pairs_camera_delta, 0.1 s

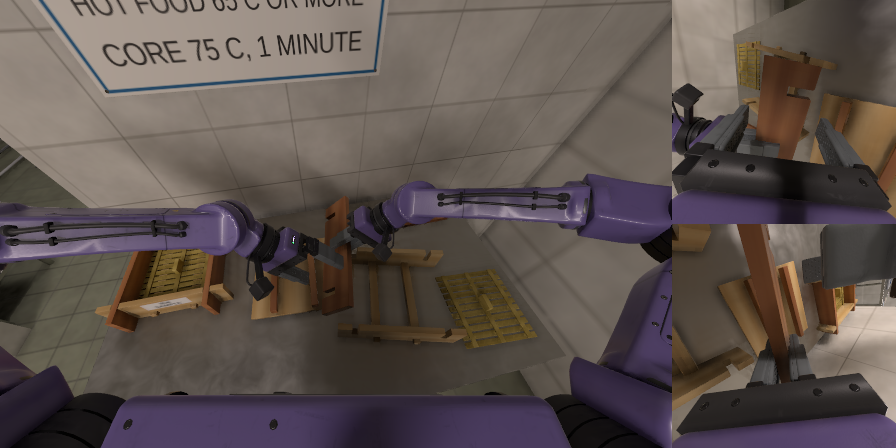R 6 53 549, -69 45 56, -72 -43 -54, 18. L -34 96 472, 69 45 57, -72 43 53, 94. Base. Head 0 52. Camera 1494, 0 -62 -78

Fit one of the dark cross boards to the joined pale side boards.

R: position x=+34 y=+8 z=-2 rotation rx=+0.0 ry=+4.6 rz=-3.0 grip=-18 | L: position x=-5 y=-4 z=-5 rotation rx=-0.2 ry=+0.0 rz=+0.2 | base forward=+0 left=+0 turn_left=+0.0
